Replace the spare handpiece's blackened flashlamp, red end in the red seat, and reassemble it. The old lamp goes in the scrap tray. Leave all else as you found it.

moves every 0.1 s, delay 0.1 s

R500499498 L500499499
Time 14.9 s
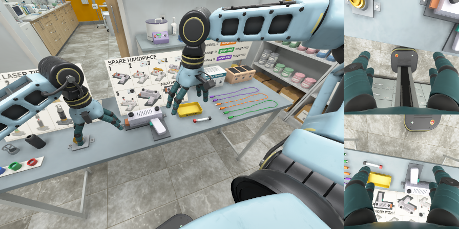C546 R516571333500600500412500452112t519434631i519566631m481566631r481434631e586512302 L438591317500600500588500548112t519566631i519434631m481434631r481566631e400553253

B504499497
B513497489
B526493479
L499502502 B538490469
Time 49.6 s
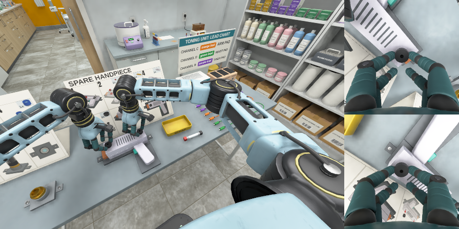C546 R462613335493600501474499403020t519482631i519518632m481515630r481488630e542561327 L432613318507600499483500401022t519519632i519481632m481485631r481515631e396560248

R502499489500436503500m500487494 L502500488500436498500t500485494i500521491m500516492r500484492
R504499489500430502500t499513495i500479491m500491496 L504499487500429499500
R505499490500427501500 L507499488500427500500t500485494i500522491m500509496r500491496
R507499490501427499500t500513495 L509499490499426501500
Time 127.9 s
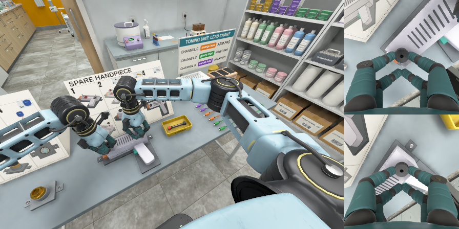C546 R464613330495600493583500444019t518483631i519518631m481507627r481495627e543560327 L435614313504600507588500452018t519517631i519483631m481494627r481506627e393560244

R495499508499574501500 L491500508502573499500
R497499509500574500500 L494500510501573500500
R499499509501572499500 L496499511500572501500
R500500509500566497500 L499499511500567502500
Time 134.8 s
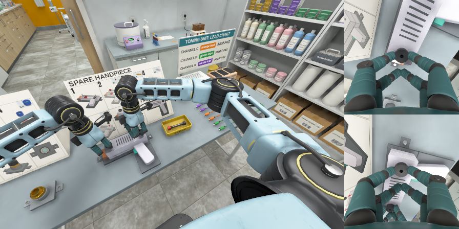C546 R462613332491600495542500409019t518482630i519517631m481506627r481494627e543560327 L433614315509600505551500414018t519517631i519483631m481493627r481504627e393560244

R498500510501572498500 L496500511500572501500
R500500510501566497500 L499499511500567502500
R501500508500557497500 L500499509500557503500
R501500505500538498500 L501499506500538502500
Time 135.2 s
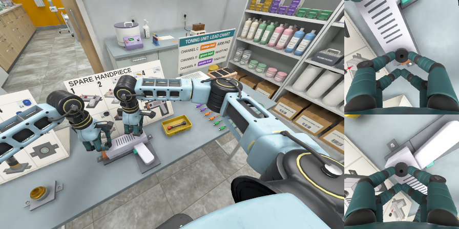C546 R462613335493600501476500403019t518482630i519517631m481506627r481494627e542560327 L432614318508600498486500401018t519517631i519483631m481493627r481504627e397559249

hold
hold
R501499500500501500500 L500499499501501500500
hold
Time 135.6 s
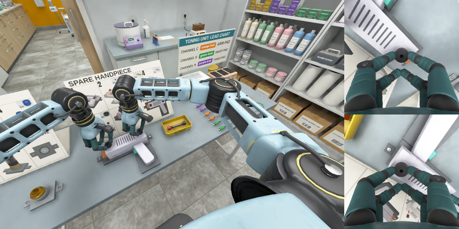C546 R462613335494600502460500408019t518482630i519517631m481506627r481494627e541560327 L432614319507600497469499405018t519517631i519483631m481493627r481504627e398559250

hold
hold
R500500499500499500500t500506498i499490496m500496498r500504498 L500500499500499500500t500493498i500511496m500505498r500496498
R500500499501496500500t500499500i500499500m500499500r500499500 L500500499500496500500t500501500i500500499m500501500r500501500
R500499497501487501500t500498500i500502500m500502500r500498500 L499500497500487500500t500502500i500498500m500498500r500502500
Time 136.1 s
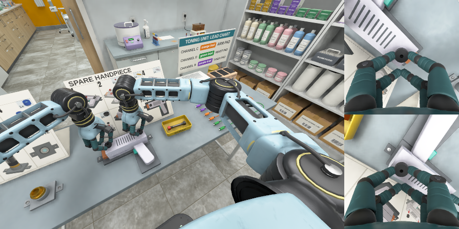C546 R462613336494600502460500408020t518482630i519518631m481506627r481493627e541560327 L432614319507600498470500405020t519518631i519482631m481492628r481505627e397559250

R500499495501474501500t500496500i500504500m500504500r500496500 L499500495500474499500t500504500i500496500m500496500r500504500
R500499493500456502500t500494500i500506499m500511501r500491501 L500500492500456498500t500506500i500494500m500490501r500511501
R501499490500441503500m500513502r500489502 L502500489500441497500t499507500i500494500m500489502r500513503
R503499489500431503500t500498501i500503500m500512503r500489503 L504499487500431498500t499502500i500497500m500489503r500513503
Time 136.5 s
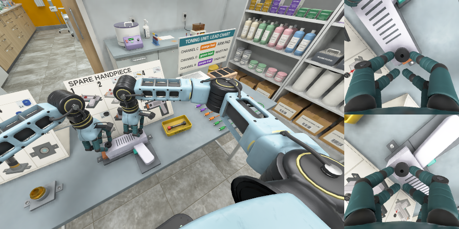C546 R462613333491600499512500401032t518476631i519524631m481516629r481484629e543560327 L432614316509600502522500402033t519525631i519476631m481483629r481516629e395560246

R505499488500428502500i500501500m500509502r500492502 L506499487500428499500m500492502
R506499490500426500500t501501500m500505502r500494502 L508499489499427501500i500501500r500506501
R508500491501426499500m500503501 L510499491498426501500m500497501
R509500493503426498500m500502501e496494500 L511499494496426501500r500502501
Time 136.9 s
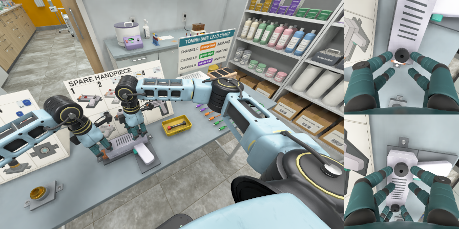C546 R464613330494600493577500436032t519476631i519524631m481522631r481478631e543560327 L434614313505600507582500443031t518524631i519476631m481478631r481522630e393560243

R511500495504426499500e499494500 L513499497495426501500
R512500497506426499500e502492501 L513498499494426501500
R512500499506426500500 L513498501493426500500e514499517
R512501502507426502500 L511498504493426498500
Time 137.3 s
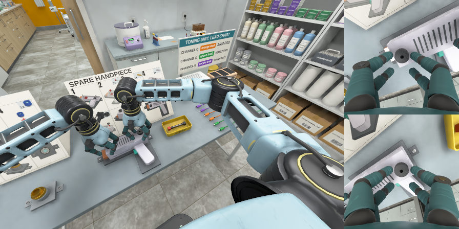C546 R468613329500600498596500527032t519477631i519524631m481523631r481477631e544558327 L438613313500600501593500536031t518523631i519476631m481477631r481523631e396561247

R511500504506426503500 L509498507494426496500
R510501506505426505500 L508499508496426495500
R508500508504426505500 L506499509497426495500
R506500510503426505500 L503498509498426495500
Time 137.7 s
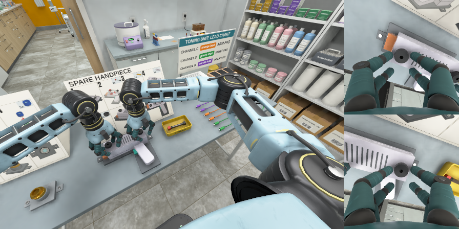C546 R470614331495600502551501586032t519477631i519524631m481523631r481477631e549557328 L441613315506600498543499590031t518523631i519476631m481477631r481523631e399562250

R504500511501427505500 L501499509499426496500
R501500511500426504500 L499499509500426498500
R498500511500426502500 L497499509500426499500
R495500510500426501500 L495499508500426500500
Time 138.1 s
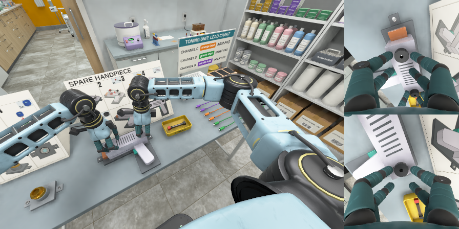C546 R471614336491600496458500591032t519477631i519524631m481523631r481477631e552558328 L440613319508600505450500586031t518523631i519476631m481477631r481523631e399563250

R492499509501427500500 L493500507499427501500
R491499506501433499500 L492500505498433502500
R492499504502443499500 L493500503498443502500
R495499501502462499500 L495499501499463501500
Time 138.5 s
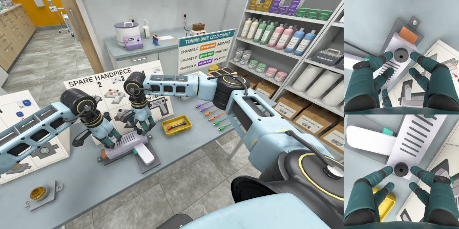C546 R469614338497600492410501544032t519477631i519524631m481523631r481477631e546558327 L438613321502600507406500535031t518523631i519476631m481477631r481523631e400563251

R498499500 L498499500499481500500
L499499499500494500500
hold
hold
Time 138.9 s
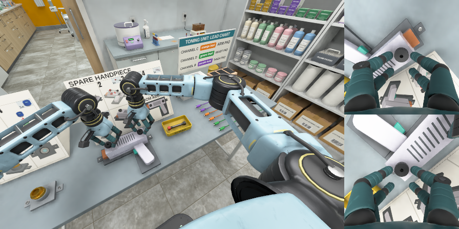C546 R468614338498600493404500528032t519477631i519524631m481523631r481477631e544558327 L437613322501600506402500519031t518523631i519476631m481477631r481523631e400563251

L501500499
Rt500509500i500490500m500495500r500505500 Lt500496500i500505500m500505500r500495500
R500499499500501500500 L501500499500501500500
R500499499500502500500t500504500i500495500m500495500 L501499499500502500500t500496500i500505500m500505500r500495500
R500499499500503500500t500499500i500501500m500495500r500505500 L501499499500503500500t500496500i500505500m500505500r500495500
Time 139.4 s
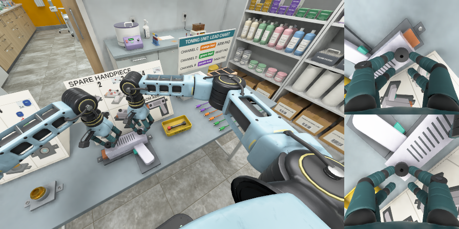C546 R468614338498600493404501529021t519482631i519519632m481519631r481481631e544558327 L438613322501600506402500520023t518520631i519480631m481481631r481519631e400563251

R501500498500508500500m500495500r500504500 L501499498500508500500t500496500i500505500m500505500r500495500
R503500497499518501500t500503499i500495498m500497499r500502499 L503499498501518500500t500498500i500504499m500503499r500497499
R506500496499534501500t500509497i500487496m500491496r500508497 L505499496502534499500t500494498i500511496m500509496r500491496
R508500494498552502500t500513496i500481493m500485494r500514494 L507500495503551498500t500489495i500518492m500515493r500485493
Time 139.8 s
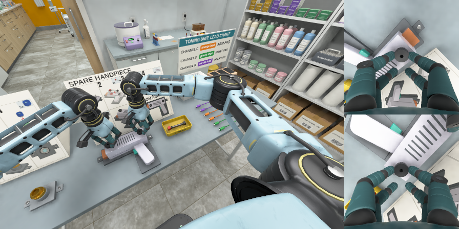C546 R469614338496600492411500546021t519481631i519518631m481514630r481485630e546558327 L438613321503600507407500537020t518518631i519482631m481486630r481514630e400563251

R509500491499564501500t500514495i500480492m500484493r500516493 L507500492502564498500t500488495i500520491m500516493r500484493
R508500489499571501500t500514495i500480492e516498501 L507499491501571499500t500487495i500521491m500513494r500487494
R505499487500573499500r500508497e511498500 L505499489501574500500m500509497r500491497
R503499486500574498500r500507497e503498500 L503499489500574501500
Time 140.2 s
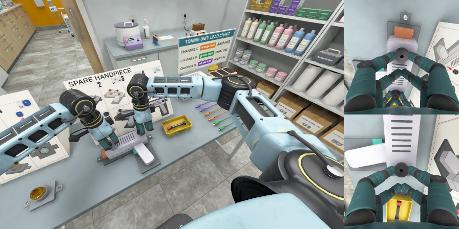C546 R471614334491600498479500598018t519483631i519517631m481505627r481493627e552558328 L441613318509600503470500595018t518517630i519483631m481494627r481506627e399563250

R500499486499574496500e494499500 L501500488500574502500
R497499487499574496500 L499500488501574504500
R494498488497574495500 L497500488502574505500
R492498490496574495500 L494500489503574505500
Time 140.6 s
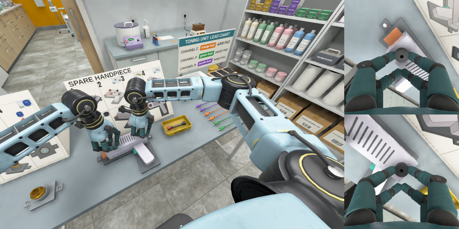C546 R470614331496600502552500585018t519483631i519517631m481505627r481493627e549557328 L441613315505600498544499590018t518517630i519483631m481494628r481506628e399561250

R490498492495574495500 L492501491505574505500
R489498494494574496500 L491501492506574504500
R489498497494574498500 L489501494507574503500
R489499499494574500500 L488500497507574501500
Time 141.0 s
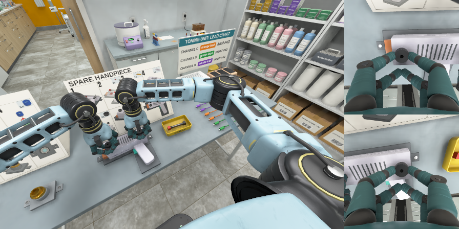C546 R467613329500600497599500516018t519483631i519517631m481505627r481493627e543558327 L438614313500600502597500525018t518517630i519483631m481494628r481506628e396560248

R490499502495574501500 L488500500506574500500
R490499504496574502500 L488500502505573499500
R492499506497574502500 L489500505504573498500
R493499507498574502500 L491500507502574498500
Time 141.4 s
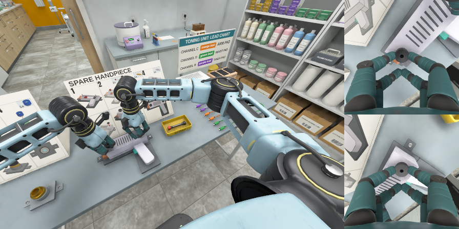C546 R463613331493600494569500427018t519483631i519517631m481505627r481493627e543560327 L434614314506600506576500435018t518517630i519483631m481494628r481506628e393560244

R495499508500574500500 L493500509501574499500
R497500509500574499500e497497500 L495500511500574500500
R499500509501570498500 L498499511500570501500
R500500509500563497500 L500499510501563502500
